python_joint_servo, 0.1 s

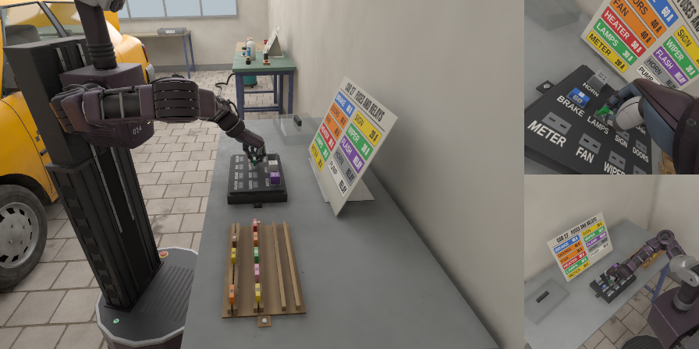R joints 102 12 -113 114 52 -68 100, 454 82 65, 1 1 -100, 96 27 1, 2, tips 12 32 103, 20 46 105, 4 47 105, -8 36 48, -18 35 43. Torso joints 619. Base. Camera 698 -755 526, -22 83 -51, 97 24 -2
arm.servo_j([1.778, 0.207, -1.969, 1.994, 0.902, -1.185, 1.750])
arm.gripper.move(0.002)
arm.move_thumb(0.012, 0.032, 0.103)
arm.move_index(0.020, 0.046, 0.105)
arm.move_middle(0.004, 0.047, 0.105)
arm.move_ring(-0.008, 0.036, 0.048)
arm.move_little(-0.018, 0.035, 0.043)
torso.move(0.619)
base.move(0.000, 0.000, 0.000)

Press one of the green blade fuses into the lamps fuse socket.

arm.servo_j([1.752, 0.203, -1.984, 1.986, 0.876, -1.181, 1.758])
arm.gripper.move(0.000)
arm.move_thumb(0.019, 0.071, 0.075)
arm.move_index(0.014, 0.021, 0.091)
arm.move_middle(0.004, 0.026, 0.091)
arm.move_ring(-0.009, 0.036, 0.047)
